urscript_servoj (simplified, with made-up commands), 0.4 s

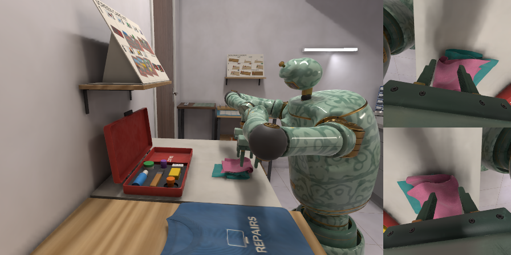R joints 120 21 -92 127 123 -94 45, 386 -12 65, 5 13 -99, -100 -1 -5, 48. L joints 115 37 -87 137 125 -100 41, 382 87 64, 5 -15 -99, 100 0 5, 48. Torso joints 155. Base. Camera 533 934 427, 10 -96 -24, -99 -10 1
right: servoj([2.0893, 0.3578, -1.6029, 2.2246, 2.1509, -1.6435, 0.7807])
right: rq_move(145)
left: servoj([2.0037, 0.6428, -1.5232, 2.3978, 2.1803, -1.7407, 0.7196])
left: rq_move(145)
set_torso([0.155])
set_base([0.000, 0.000, 0.0000])

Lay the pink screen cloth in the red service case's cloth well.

right: servoj([2.0792, 0.3570, -1.6104, 2.2295, 2.1328, -1.6388, 0.7845])
left: servoj([1.9923, 0.6423, -1.5298, 2.4032, 2.1608, -1.7370, 0.7235])
set_base([0.000, 0.000, -0.0004])
